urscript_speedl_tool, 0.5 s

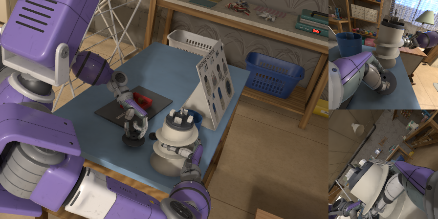R 173 691 950, -61 2 79, 79 -10 61, 96, tips 14 -15 122, 21 105 124, 4 101 127, -13 117 116. L 19 754 1022, -4 71 -70, -100 0 6, 15, tips 15 -25 124, 16 -67 125, 7 -44 68, -10 -40 61. Base. Camera 807, 9 52 85, 98 -17 0

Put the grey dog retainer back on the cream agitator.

speedl(in_tool([0.000, 0.000, 0.000, 0.00, 0.00, 0.00]), a=5) # right
rq_move(20) # right
set_thumb([0.000, 0.000, 0.000]) # right
set_index([0.000, 0.000, 0.000]) # right
set_middle([0.000, 0.000, 0.000]) # right
set_ring([0.000, 0.000, 0.000]) # right
speedl(in_tool([0.196, -0.012, -0.163, 0.18, 0.00, -0.19]), a=5) # left
rq_move(254) # left
set_thumb([0.001, -0.011, -0.002]) # left
set_index([0.001, 0.011, -0.001]) # left
set_middle([0.000, -0.002, -0.005]) # left
set_ring([0.000, -0.003, -0.005]) # left
set_base([0.000, 0.000, 0.000])
